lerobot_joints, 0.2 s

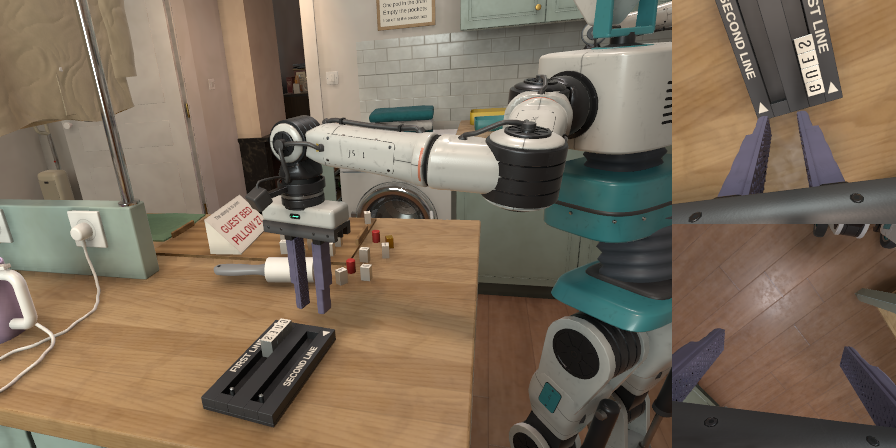R joints -18 122 24 116 -61 80 -145, 374 -343 174, 0 0 -100, 0 100 0, 128. L joints 97 132 -90 101 86 -96 -90, 101 659 68, 0 1 -100, 85 52 1, 30. Torso joints 393. Base. Camera -518 904 433, 85 -41 -34, -46 -89 -8
{"right_j1.pos": -18.0, "right_j2.pos": 122.2, "right_j3.pos": 24.3, "right_j4.pos": 115.8, "right_j5.pos": -61.0, "right_j6.pos": 79.9, "right_j7.pos": -144.9, "right_grip.pos": 100, "left_j1.pos": 96.7, "left_j2.pos": 132.4, "left_j3.pos": -89.6, "left_j4.pos": 101.1, "left_j5.pos": 86.0, "left_j6.pos": -95.9, "left_j7.pos": -90.0, "left_grip.pos": 23, "t1.pos": 393.3, "forward.pos": 0.0, "left.pos": 0.0, "turn_left.pos": 0.0}

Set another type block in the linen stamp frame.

{"right_j1.pos": -18.2, "right_j2.pos": 122.2, "right_j3.pos": 24.2, "right_j4.pos": 115.9, "right_j5.pos": -61.1, "right_j6.pos": 79.7, "right_j7.pos": -144.8, "right_grip.pos": 100, "left_j1.pos": 97.6, "left_j2.pos": 134.9, "left_j3.pos": -90.5, "left_j4.pos": 114.8, "left_j5.pos": 87.2, "left_j6.pos": -96.7, "left_j7.pos": -85.2, "left_grip.pos": 23, "t1.pos": 394.9, "forward.pos": 0.0, "left.pos": 0.0, "turn_left.pos": 0.0}
